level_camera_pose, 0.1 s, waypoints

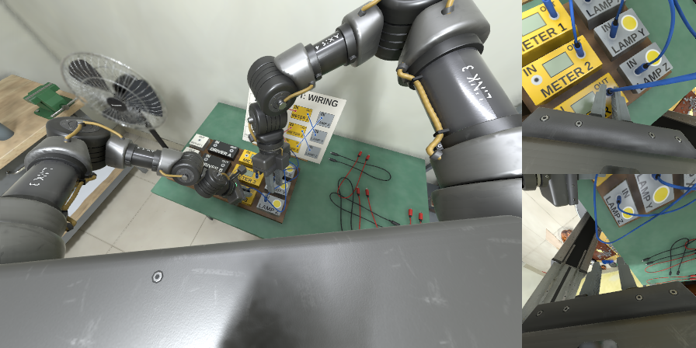R 43 475 227, 13 90 -42, 66 24 72, 29. L -53 660 282, 50 84 21, 38 0 -93, 11. Base. Camera 733, 0 87 49, 100 0 0
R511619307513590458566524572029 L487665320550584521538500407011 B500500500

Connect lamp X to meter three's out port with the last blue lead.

R510621304497578438580539545029 L487668320550584520538500407000
